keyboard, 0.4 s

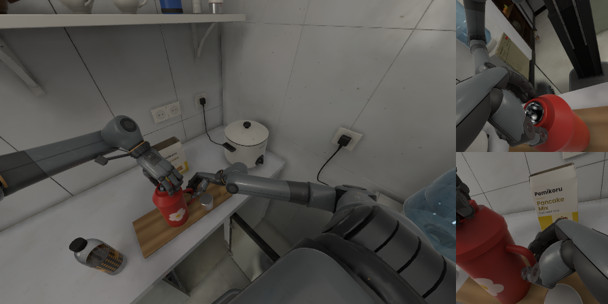R -153 560 363, -62 61 -49, -61 1 79, 15, tips 17 31 124, 25 62 125, 6 62 125, -14 62 121. L -222 444 311, 0 100 0, -91 0 42, 57, tips 16 -10 123, 27 -83 124, 6 -84 125, -16 -83 121. Base. Camera 679, 0 67 74, 100 0 0

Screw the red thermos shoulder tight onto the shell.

R> x1 L> x2 thumb 0 -2 0 index 0 3 0 middle 0 4 0 ring 0 2 0
